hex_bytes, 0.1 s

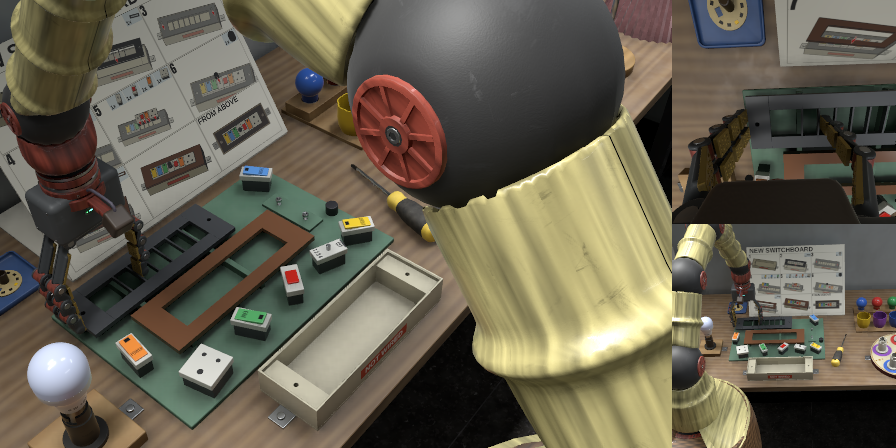R -296 716 649, -1 100 0, 63 0 78, 97. Camera 1533, -1 68 73, 100 1 0

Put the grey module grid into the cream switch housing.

7FE8057BA7FE7FC8104D3
